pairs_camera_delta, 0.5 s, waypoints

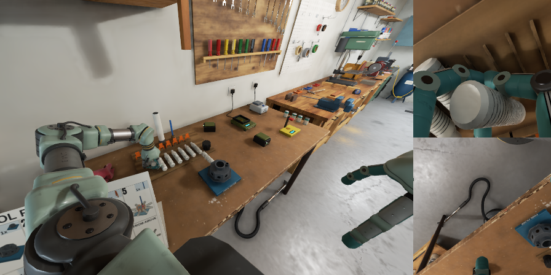R 302 141 239, 0 81 59, -79 -36 50, 142, tips 0 -82 147, 71 41 147, -71 41 147. L -293 170 786, 0 81 59, -81 34 -47, 0, tips 0 8 137, 5 -1 135, -5 -2 135. Base. Head 38 36. Camera 630, 0 -81 -59

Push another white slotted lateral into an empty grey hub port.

R: position x=+0 y=+0 z=+0 | L: position x=+0 y=+0 z=+0 rotation rx=+0.2 ry=-0.1 rz=+0.0 thumb thumb_x=+0 thumb_y=-9 thumb_z=-2 index index_x=-12 index_y=+5 index_z=-4 middle middle_x=+13 middle_y=+6 middle_z=-4 | base forward=+0 left=+0 turn_left=+0.0
